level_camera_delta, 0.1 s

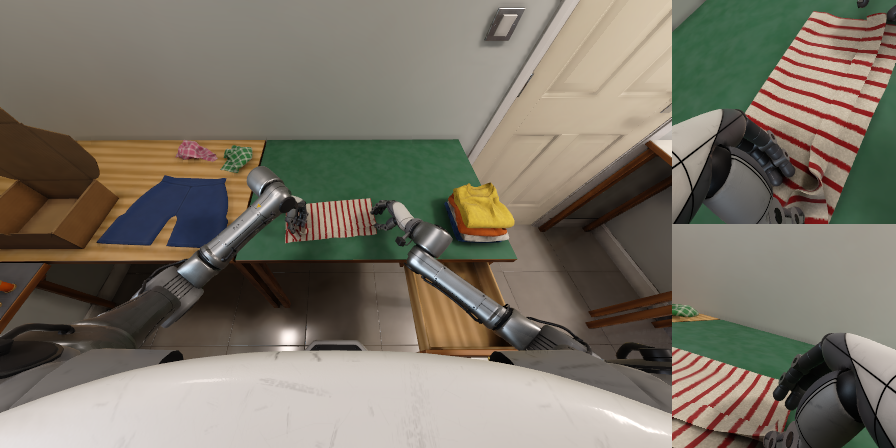R 146 664 467, -51 81 30, -11 -40 91, 31, tips 15 27 134, 25 74 135, 6 74 135, -11 74 131. L -138 670 437, -4 93 -37, -43 -35 -83, 31, tips 15 -27 134, 25 -74 135, 6 -74 135, -11 -74 131. Base. Head 0 56. Camera 1498, 0 83 56, 100 0 0

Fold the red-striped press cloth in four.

R501498496497500500501t500500500i500500500m500500500r500500500 L498498497503500498501t500500500i500500500m500499501r500500500 B500500500
